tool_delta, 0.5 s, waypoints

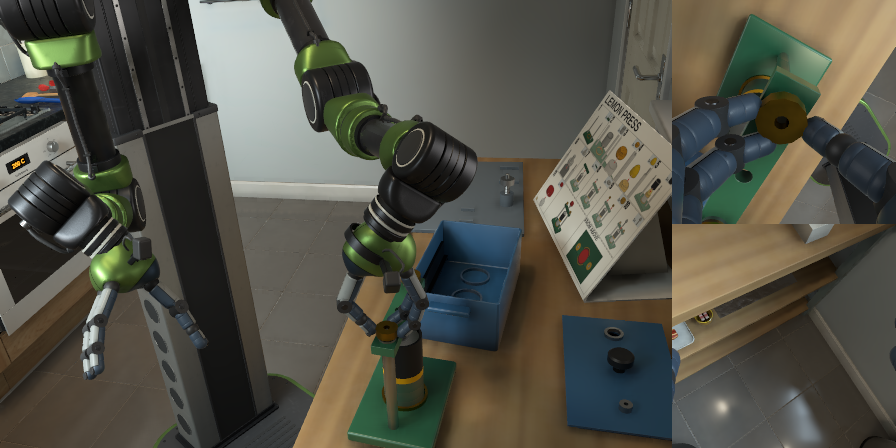R -287 493 623, 29 71 -65, -68 -32 -66, 126, tips 0 -75 146, 12 74 147, -12 74 147. L 17 508 659, 0 100 0, -100 0 -4, 18, tips 0 19 143, 12 -21 146, -12 -11 144. Base. Camera 707, -4 47 88, 100 9 0

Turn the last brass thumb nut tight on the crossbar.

R500501502500500500500i500500500m500500500 L506500499499500513504t500501500i500501500m500494501 B500500500
